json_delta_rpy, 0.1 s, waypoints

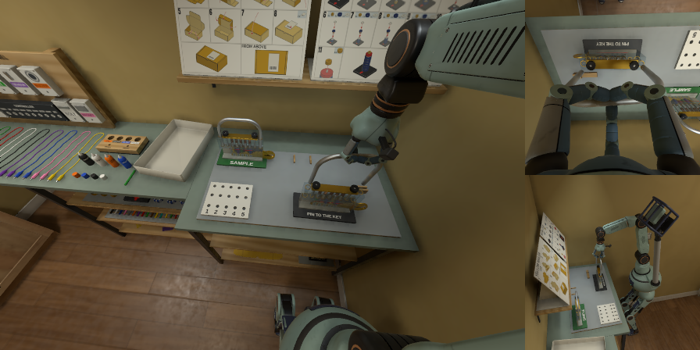R 384 5 315, 1 0 -100, 52 86 0, 8, tips 0 -11 130, 6 -1 131, -17 8 132. Base. Camera 47 217 665, 60 6 -80, 10 -100 0

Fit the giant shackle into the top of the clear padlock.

{"arm": {"position": {"x": 0.8, "y": 0.6, "z": -2.5}, "rotation": {"roll": -0.1, "pitch": 0.7, "yaw": -1.2}, "grip": 0.00, "thumb": {"thumb_x": 0.0, "thumb_y": 6.3, "thumb_z": -4.7}, "index": {"index_x": -14.0, "index_y": -3.6, "index_z": -12.0}, "middle": {"middle_x": 16.2, "middle_y": -8.7, "middle_z": -11.0}}}
